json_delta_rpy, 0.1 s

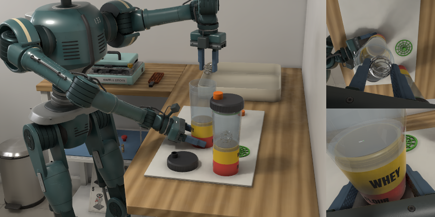R 477 219 30, 67 64 -38, 69 -72 0, 77. L 484 242 290, 0 2 -100, 97 25 0, 37. Base. Camera 1564 -962 799, -68 63 -38, 68 73 -3

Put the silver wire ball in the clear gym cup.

{"right": {"grip": 0.66}, "left": {"position": {"x": -0.7, "y": -4.8, "z": -5.7}, "rotation": {"roll": -0.2, "pitch": 0.0, "yaw": 0.3}, "grip": 0.28}}
